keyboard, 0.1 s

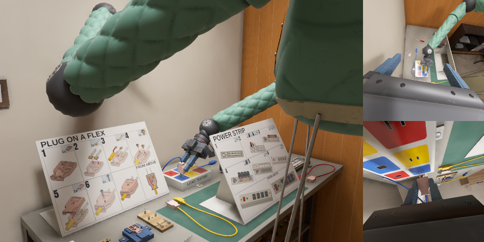R 7 435 1129, -55 64 -54, 70 0 -71, 27. L -128 -11 1157, 66 62 42, 55 -2 -83, 110. Base. Camera 517, 0 21 98, 100 0 0

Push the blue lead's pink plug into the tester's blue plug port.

R> f4 s1 x27
